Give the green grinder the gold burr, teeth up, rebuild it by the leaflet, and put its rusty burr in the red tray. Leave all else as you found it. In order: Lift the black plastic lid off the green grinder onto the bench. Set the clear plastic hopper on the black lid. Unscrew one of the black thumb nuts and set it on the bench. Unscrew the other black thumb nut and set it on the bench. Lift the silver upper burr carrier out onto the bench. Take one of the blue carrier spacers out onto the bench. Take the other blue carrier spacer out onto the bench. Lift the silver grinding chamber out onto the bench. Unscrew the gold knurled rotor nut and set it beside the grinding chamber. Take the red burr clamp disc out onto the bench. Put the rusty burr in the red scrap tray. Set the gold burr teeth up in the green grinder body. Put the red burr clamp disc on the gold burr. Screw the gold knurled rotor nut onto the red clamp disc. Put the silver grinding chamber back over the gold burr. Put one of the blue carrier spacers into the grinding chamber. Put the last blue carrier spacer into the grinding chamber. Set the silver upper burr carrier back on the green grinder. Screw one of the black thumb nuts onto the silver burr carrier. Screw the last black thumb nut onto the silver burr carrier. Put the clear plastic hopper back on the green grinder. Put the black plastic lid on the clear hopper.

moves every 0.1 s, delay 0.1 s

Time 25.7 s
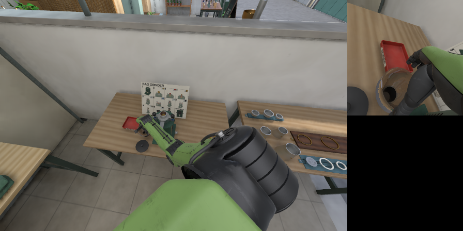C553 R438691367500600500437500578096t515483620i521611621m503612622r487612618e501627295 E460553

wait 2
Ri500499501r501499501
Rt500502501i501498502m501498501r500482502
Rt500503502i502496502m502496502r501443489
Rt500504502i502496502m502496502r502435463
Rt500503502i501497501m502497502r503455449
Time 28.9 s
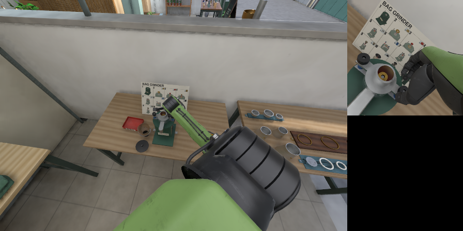C553 R493655372500600500503500600042t515519624i523575625m506575625r490540566e545627298 E460553

R506516501500500500500
R501514500500498499500
R500512500500497499500
hold
R500502500
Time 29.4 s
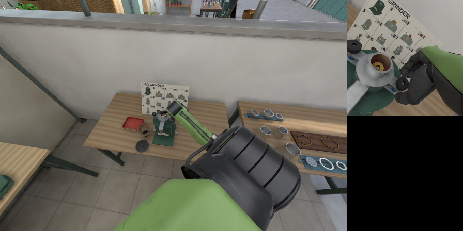C553 R496662372500600500502500600042t515519624i523575625m506575625r490540566e547628296 E460553

hold
hold
R500500506500502500500
R502500511500504500500
R509499513500507500500
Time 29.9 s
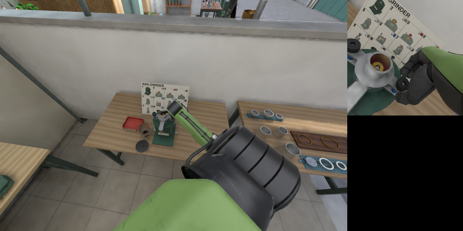C553 R496662375500600500505500600042t515518624i523575625m506575625r490540566e546627297 E460553

R516500512500509500500
R513499516501508500500
R505499520500505500500t500506500
R493499519500499500500t501508500
R482499515501494500500t503509500
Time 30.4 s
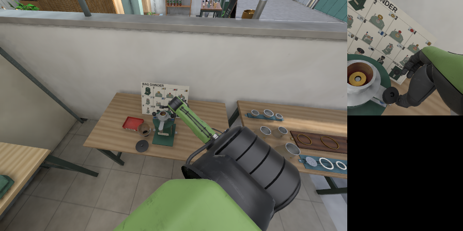C553 R499663383500600499514501599046t509515624i523575625m506575625r490540566e544625303 E460553

R477499504501492501500t507508500
R477499493500491501500t509502500
R486500484500492500500t509497501
R496500480t505494501
R509499482500501500500t500495500
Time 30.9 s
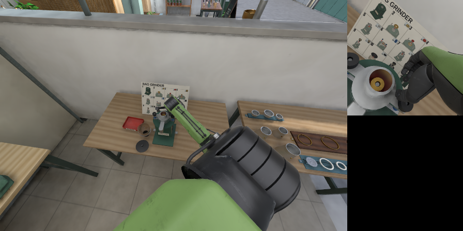C553 R492662379500600500501500600038t519523624i523575625m506575625r490540566e541627300 E460553

R517500488500505500500t497495500
R521501498500508500500t495496500
R521501507500510500500t492499500
R514500515500508500500t492503500
R504500520500504500500t494507500
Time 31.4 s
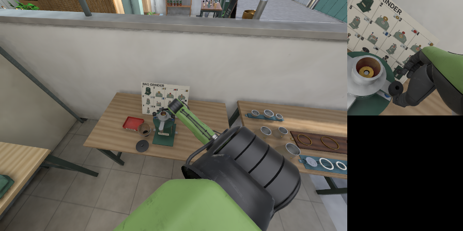C553 R500662379500600500514500599048t514512625i523575625m506575625r490540566e547626301 E460553

R492500520500499500500t497508499
R483499514500495500500t501509499
R479498504500492500500t506507500
R478499494500491500500t507503501
R484500485500492500500t507497501
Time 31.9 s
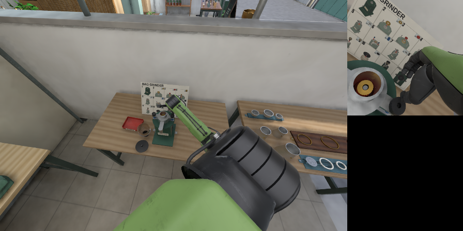C553 R493662383500600500505500600032t509529623i523575625m506575625r490540566e540626302 E460553

R494500480t507491502
R508500481500501500500t506488502
R519501486500505500500t502487502
R523501496500508500500t498489501
R522502506500510500500t495493500
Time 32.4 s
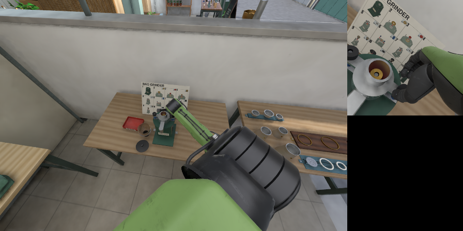C553 R497662376500600500508500600046t522514625i523575625m506575625r490540566e546627299 E460553

R513501516500508500500t494499500
R503500520500504500500t494504500
R492499519500499500500t495509500
R484500515500495500500t500513500
R479499506501492501500t507514500
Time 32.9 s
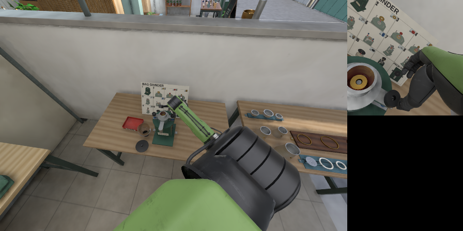C553 R497662383501600499511501599051t502509623i523575625m506575625r490540566e542625304 E460553

R476499497501491501500t511515500
R481499488500493501500t516509501
R491500481500497500500t517498503
R507501481500501500500t512490503
R520500486500505500500t509488502
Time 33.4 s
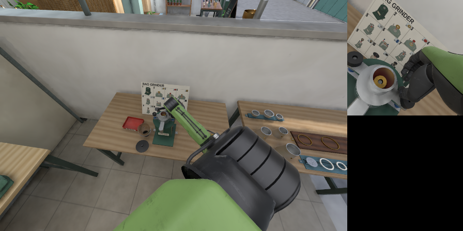C553 R493662377500600500502500600033t518527623i523575625m506575625r490540566e543627299 E460553

R525500497500509500500t506490501
R523501507500510500500t500491501
R514501515500508500500t496496501
R505501520500505500500t494504500
R495501521500500500500t493512500
